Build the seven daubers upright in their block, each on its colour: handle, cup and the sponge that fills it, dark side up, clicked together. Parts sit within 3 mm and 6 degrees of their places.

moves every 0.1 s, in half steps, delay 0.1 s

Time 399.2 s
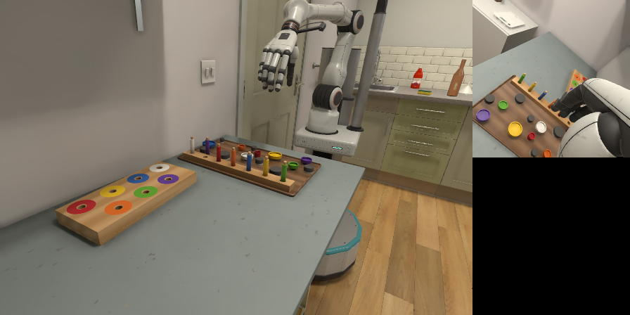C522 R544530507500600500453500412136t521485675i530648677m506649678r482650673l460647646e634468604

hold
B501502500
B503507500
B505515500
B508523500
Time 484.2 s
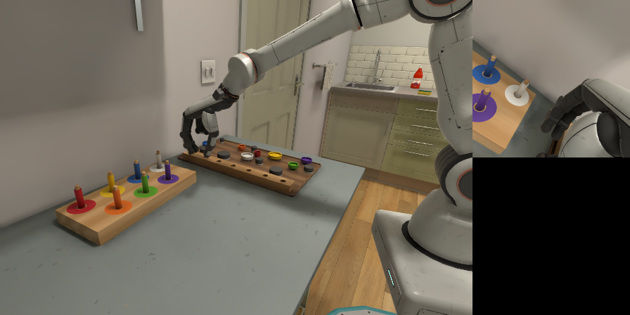C522 R476574448496600501413496549032t522540677i534593678m509594678r486557594l470555585e592471388

R583504572501504498500
R586506569501504498500
R590508567501504498500
R591510566501504498500
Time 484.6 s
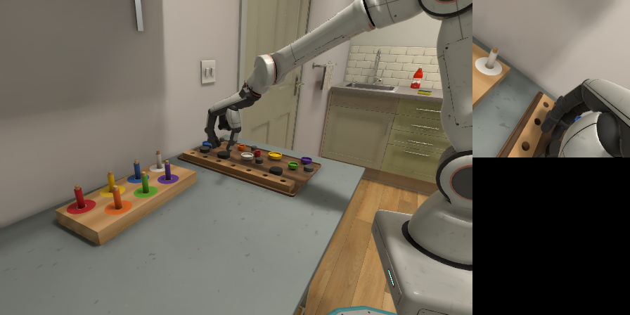C522 R493576464496600502415496552032t522540677i534593678m509594678r486557594l470555585e599470391

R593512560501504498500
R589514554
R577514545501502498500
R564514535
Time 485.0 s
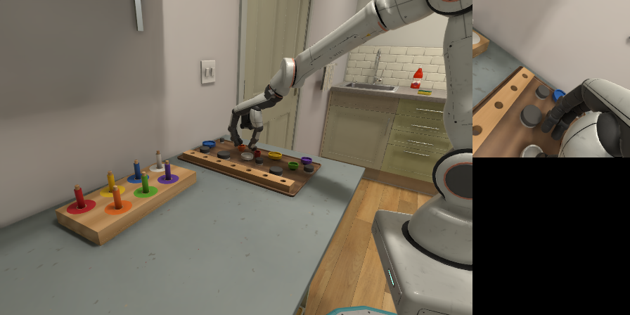C522 R513579478496600502416496554032t522540677i534593678m509594678r486557594l470555585e605469393

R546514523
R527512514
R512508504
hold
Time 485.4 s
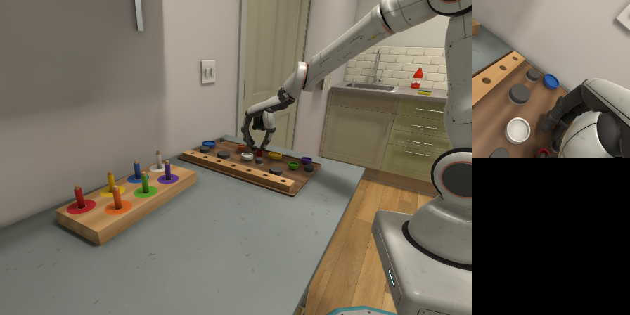C522 R523582484496600502416496555032t522540677i534593678m509594678r486557594l470555585e607469394

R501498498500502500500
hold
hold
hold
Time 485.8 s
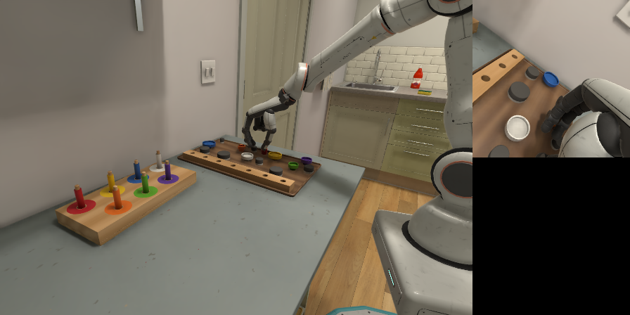C522 R523582484497600502417496556032t522540677i534593678m509594678r486557594l470555585e607469394

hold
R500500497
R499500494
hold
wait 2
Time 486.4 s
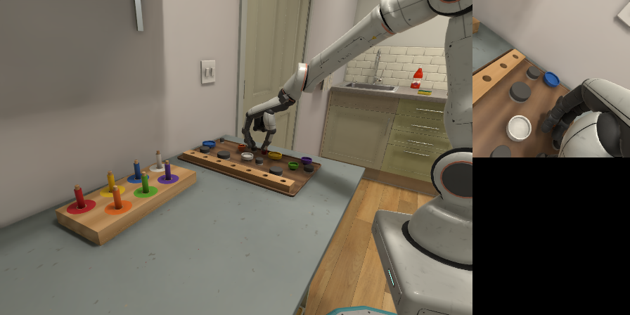C522 R523582484497600502417496556032t522540677i534593678m509594678r486557594l470555585e607469394

R503496502500506500500
R506496505500512500500
R509496507500522500500
R511496509498530499500
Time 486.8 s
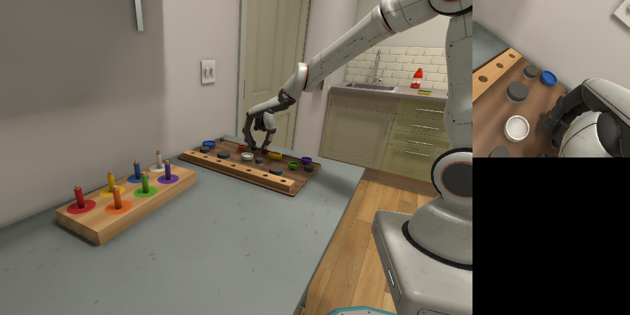C522 R524582484497600502419496559032t522540677i534593678m509594678r486557594l470555585e607469394

R509496507501530498500
R508498506501530498500
R506498505501528498500
R506496505501528498500
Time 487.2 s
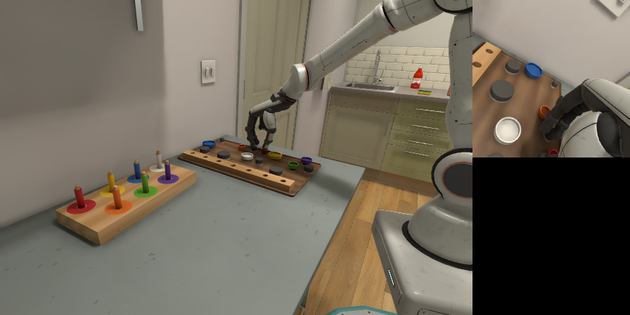C522 R526582486498600502435497576032t522540677i534593678m509594678r486557594l470555585e607468392

R508496506501528498500
R508498506500532500500
R509498507500536500500
R509498507501536498500
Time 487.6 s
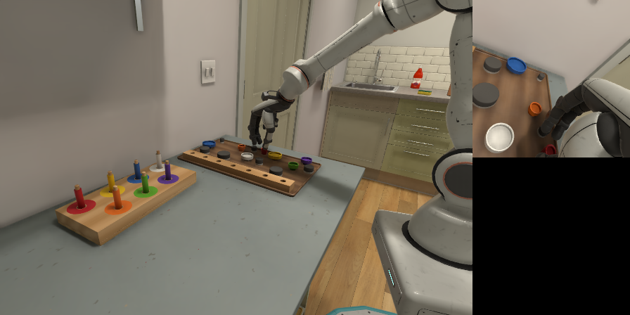C522 R527581488498600502453497588032t522540677i534593678m509594678r486557594l470555585e606468390

R508498509501536498500
R510498510501536498500
R511500509501536498500
R509500507501532498500
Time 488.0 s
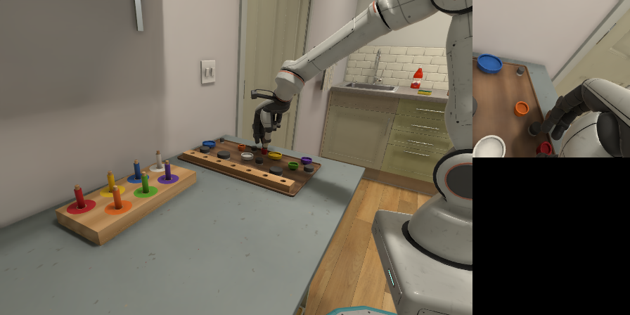C522 R529581490498600503478497598032t522540677i534593678m509594678r486557594l470555585e604469391

R509502507500526497500
R508502506500520497500
R506506505501512498500
hold
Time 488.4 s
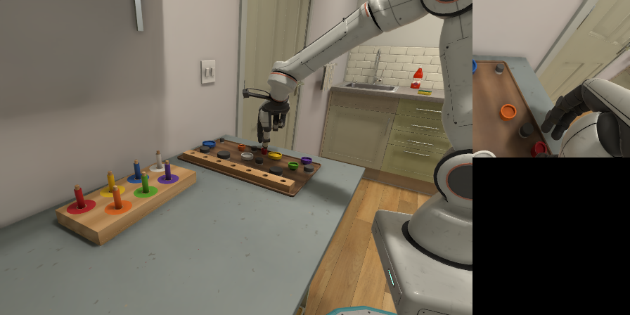C522 R531581492500600503499497600032t522540677i534593678m509594678r486557594l470555585e601470392

R503500500500502500500
hold
hold
R500512497
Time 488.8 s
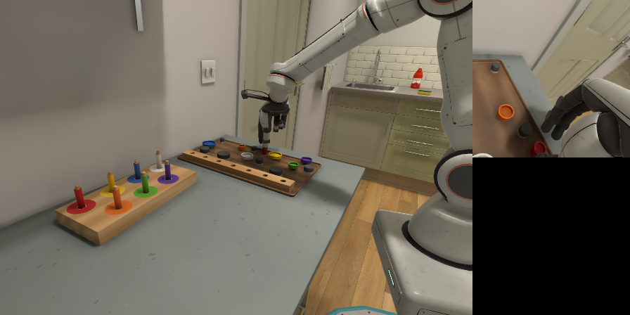C522 R531582492500600504501496600032t522540677i534593678m509594678r486557594l470555585e600470393

R501524496
R501526496
R501520498
R501510498
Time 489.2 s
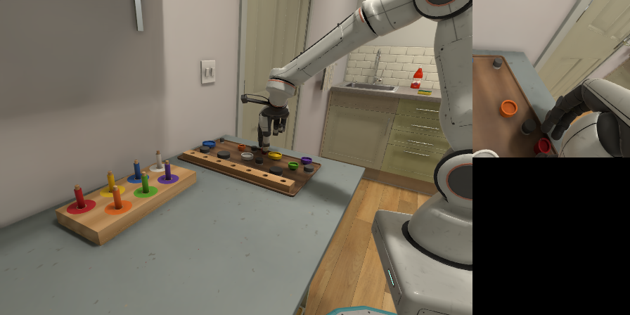C522 R531586492500600503501497600032t522540677i534593678m509594678r486557594l470555585e599471394

hold
hold
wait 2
R501500498t500506500i500494500m500494500
R501502498t500511500i500489500m500489500
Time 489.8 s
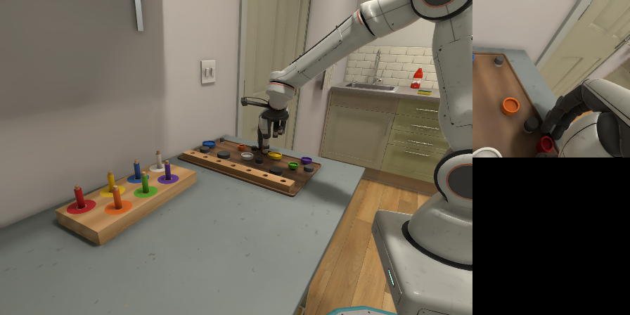C522 R531588492500600504501496600032t522540677i534593678m509593678r486557594l470555585e598471395

Rt500512500i500488500m500488500
Rt500502499i499499499m500499499
Rt500507497i499498498m500499498r500501498l500500498
Rt501513495i498496498m500497497r500500496l500500496
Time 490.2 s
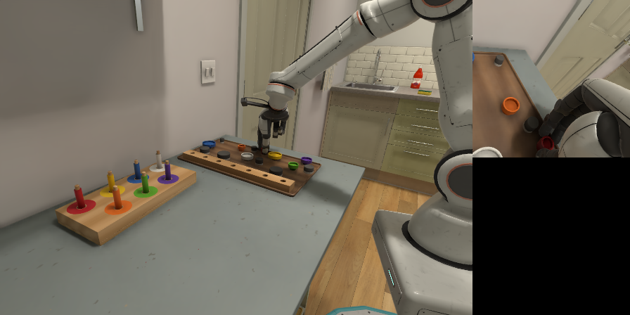C522 R531588492500600504501496600018t521546677i534586678m509586678r486557594l470555585e598471395

Rt501514496i499494498m500494498r500500496l501500496
Ri499493498r500500496l501501496
Ri499492498r500500496l501501496
R501496498r500500496
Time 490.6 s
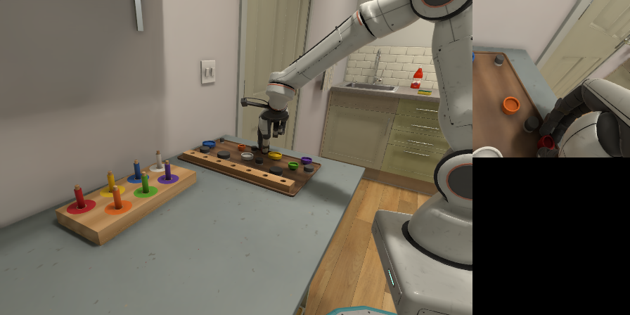C522 R531588492500600503501497600015t521549676i534586678m509586678r486557589l470556580e598471395

R496482492500498500500r500501496l500501497
R489468479r499501496l500501497
R473458456500494500500
R460458434500488500500r499501496l500501497
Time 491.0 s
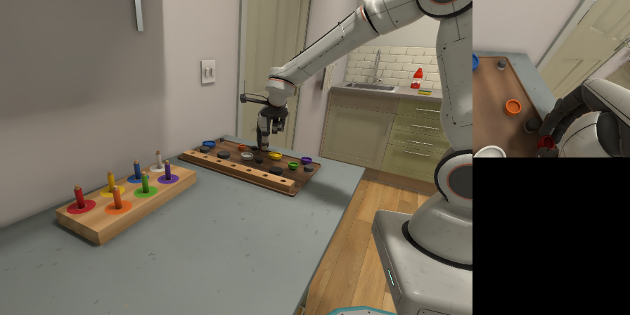C522 R529584489500600504500496600015t521549676i534586678m509586678r486558584l470558575e600470393

R449460419500484500500
R444464413498480499500
R439468412498478499500r500502499l500501499
R436470412497476500500
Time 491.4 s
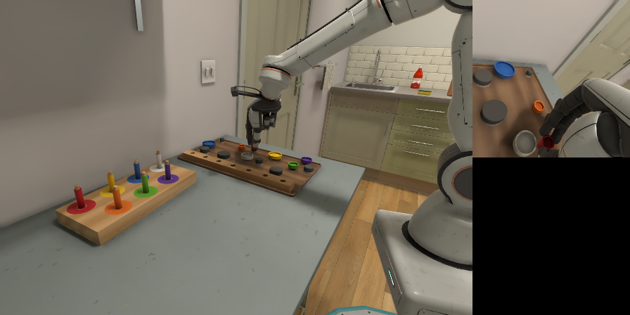C522 R518576471500600504487496599015t521549676i534586678m509586678r486558581l469558573e603468385

R434474413497474500500
R432476414497472500500r500502499
R431478416499470502500
R431478419499470502500
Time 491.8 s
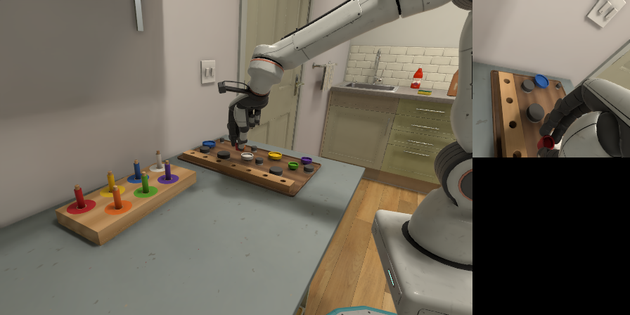C522 R503570453500600504468496595015t521549676i534586678m509586678r486561580l469559572e605467380

R429480419497468500500
R426482419496468502500
R425482421496466502500
R422482424499466502500
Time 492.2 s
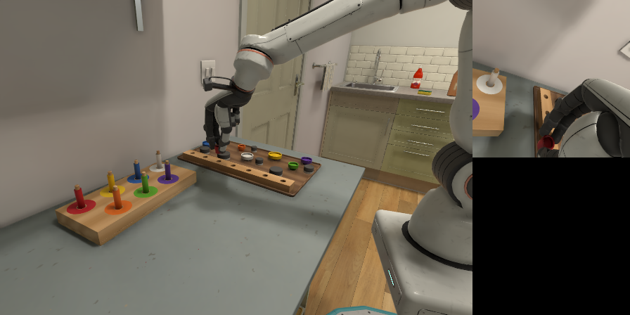C522 R488566435499600504447496585015t521549676i534586678m509586678r486561579l469559572e603467378

R419486424499466502500
R420488427498466503500
R418488429498468503500
R417488430499468502500
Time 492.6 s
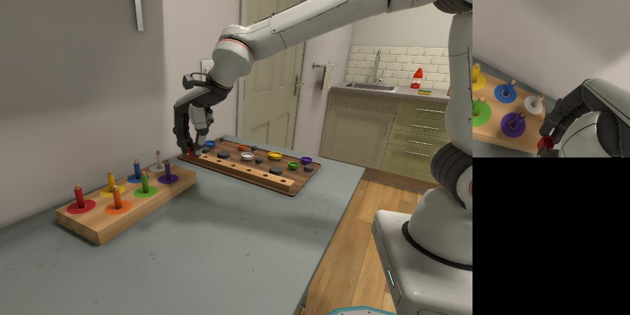C522 R470563419498600503428497569015t521549676i534586678m509586678r486561579l469559572e596468377

R414490431499468502500
R412490434498468503500
R411492438498470503500
R410492437498472503500
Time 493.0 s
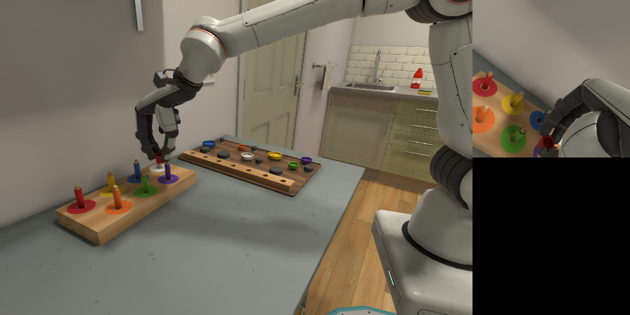C522 R452561403498600503414497550015t521549676i534586678m509586678r486561579l469559572e585473376

R408496439498474503500
R409496442498474503500
R409500447498478503500
R411502448499480504500
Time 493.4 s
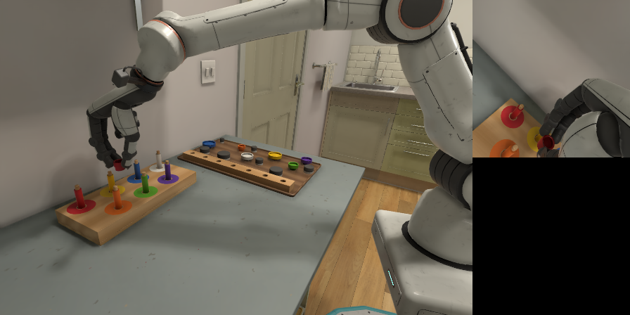C522 R432560390499600502405498533015t521549676i534586678m509586678r486561579l469559572e570482375

R420506456499484504500
R436508465499490504500
R458512480499494504500
R475512490
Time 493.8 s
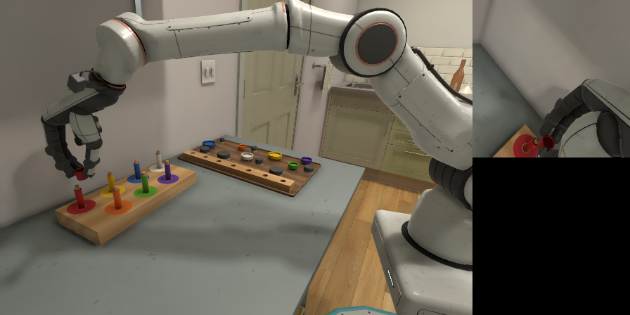C522 R416562380498600502403498523015t521549676i534586678m509586678r486561579l469559572e556495373

R491506498499498502500t502512497
R499500502
hold
hold
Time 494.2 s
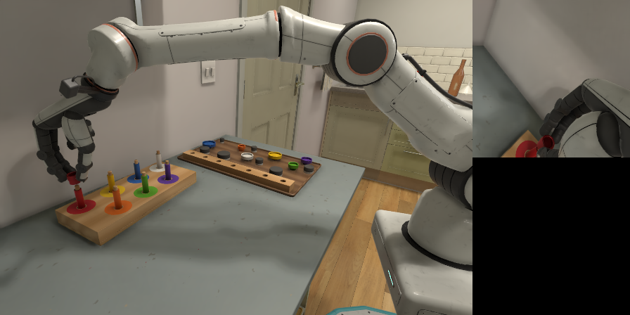C522 R414563379497600501402497521015t522549676i534586678m509586678r486561579l469559572e553499373

R502498501499500502500
hold
R502500504
R501502508
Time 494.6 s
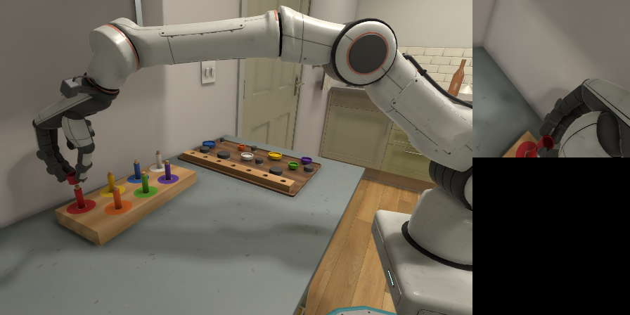C522 R414563379497600501402497521015t522549676i534586678m509586678r486561579l469559572e553499373

R500504510
R501504506
R503506502
R504510501
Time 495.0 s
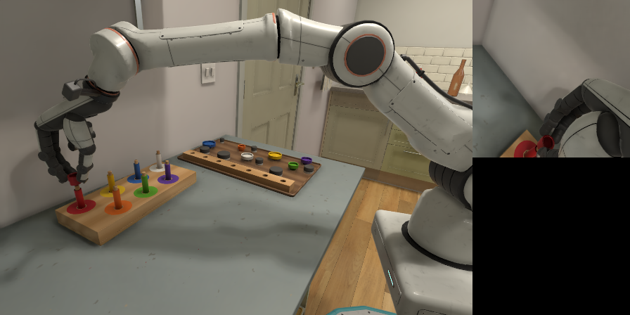C522 R413565381497600501402497521015t522549676i534586678m509586678r486561579l469559572e552499373

R502514501
R502516501
R502512501
hold
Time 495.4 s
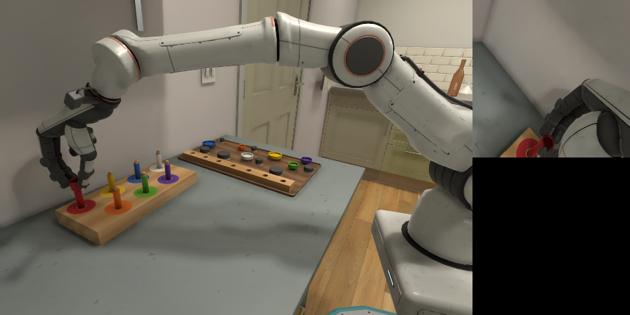C522 R413568381497600501402497521015t522549676i534586678m509585677r486561579l469559572e552500373

R504502501
hold
hold
R504500501t501506499i499496499m500497499
R504498501t499500500i500499500m500499500
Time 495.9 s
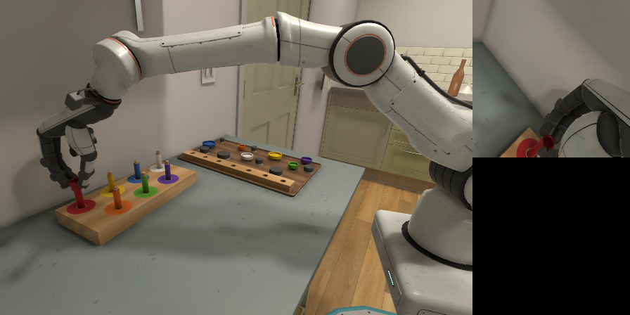C522 R413568381497600501402496521015t522549676i534586678m509586678r486561579l469559572e552499373

R502498501t500499500i500501500m500501500
Rt500499500i500502500m500502500
Rt500499500i500503500m500503500
R502498501t500498500i500503500m500503500
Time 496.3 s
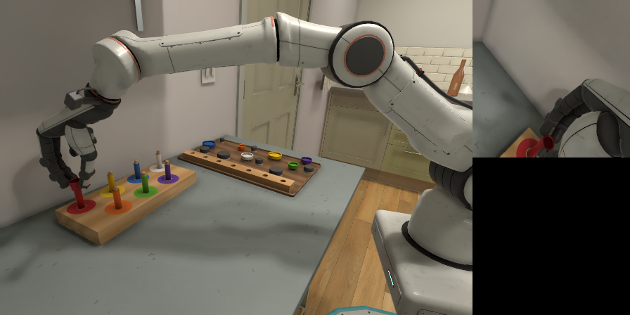C522 R413568381497600501402497521019t522547677i534587678m509587678r486561579l469559572e552500373

R499498502t500491500i500509500m500509500r500497504l501498503
R498496503t500489500i500509500m500509500r500496505l501496505
R498496503r500497509l501497508
R500494503r500499506l500499504
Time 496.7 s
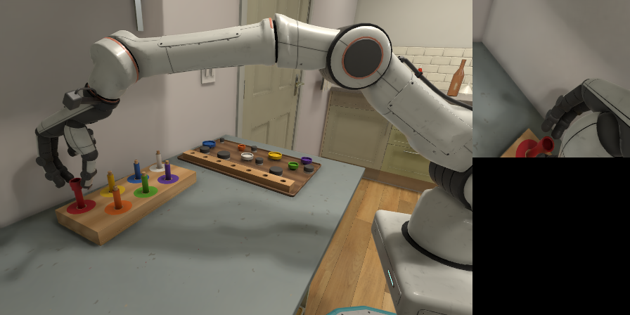C522 R412568381497600501402497522037t521537677i534596678m509596678r486558584l469556576e551500374

R507484508l501500503
R517470521500502500500r500500503l501500502
R537464544500504500500r500500503
R555468563500504500500r500500503l500500503
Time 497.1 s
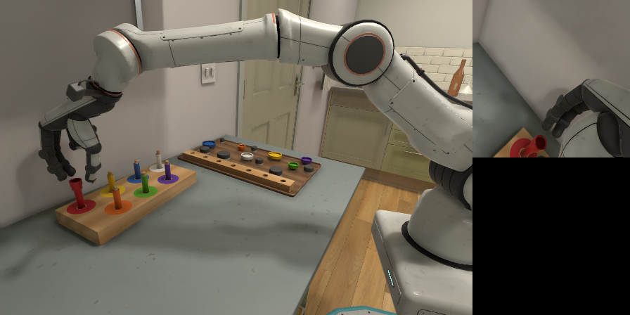C522 R414564384497600501403497522041t521535677i534598678m509598678r486557590l470556581e552499374

R567476577499506502500r500500503
R572484584500508500500l500500503
R573492585500510500500
R572498584500510497500
